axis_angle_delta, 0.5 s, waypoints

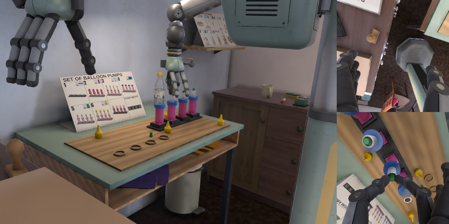R 481 -381 154, -1 1 -100, -79 62 1, 7, tips 0 -15 145, 23 91 137, 0 10 147, -23 92 138. L 333 353 323, 0 0 -100, 0 -100 0, 126, tips 0 76 145, 23 -74 147, 0 -74 147, -23 -74 147. Base. Camera -74 724 398, 44 -86 -26, -88 -47 5

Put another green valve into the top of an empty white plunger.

right position: 0.0 0.0 -0.1; rotation: -0.03 -0.14 -0.99 0.4; gripper: 2.1; thumb: 0.0 -0.7 0.0; index: 0.0 0.4 -0.2; middle: 0.0 1.0 0.0; ring: 0.0 0.4 -0.3
left position: 0.0 0.0 0.0
base: 0.0 0.0 0.0
